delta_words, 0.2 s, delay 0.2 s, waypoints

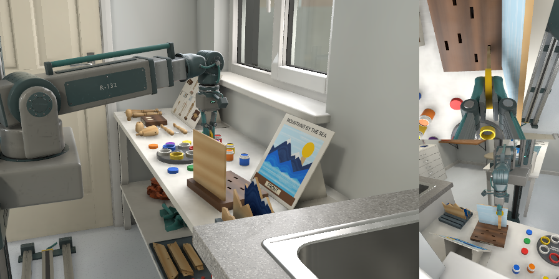R -1 376 1320, 0 100 0, -88 0 -48, 5. Camera 562, 0 28 96, 100 0 0

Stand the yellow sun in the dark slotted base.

R down 6 ccw 1 close 5
